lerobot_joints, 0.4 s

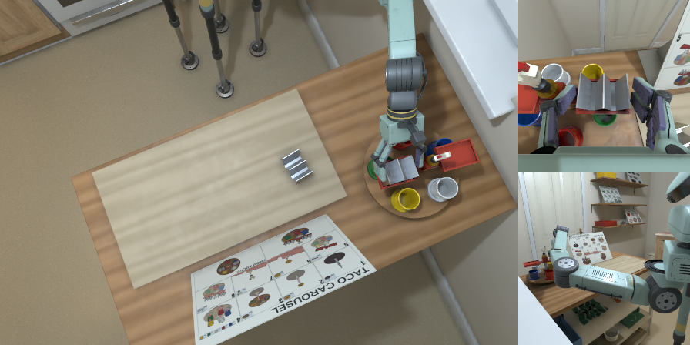R joints -16 99 74 75 103 66 -25, 908 -327 180, 56 -44 -71, -61 -79 1, 90. Torso joints 618. Base. Camera 732 -678 1120, -10 14 -99, 80 60 0
{"j1.pos": -15.6, "j2.pos": 98.6, "j3.pos": 73.6, "j4.pos": 74.8, "j5.pos": 103.2, "j6.pos": 66.4, "j7.pos": -24.8, "grip.pos": 75, "t1.pos": 618.4, "forward.pos": 0.0, "left.pos": 0.0, "turn_left.pos": 0.0}

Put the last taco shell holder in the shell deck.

{"j1.pos": -16.6, "j2.pos": 99.3, "j3.pos": 72.9, "j4.pos": 76.3, "j5.pos": 102.6, "j6.pos": 67.3, "j7.pos": -25.3, "grip.pos": 75, "t1.pos": 618.4, "forward.pos": 0.1, "left.pos": -0.2, "turn_left.pos": 0.0}
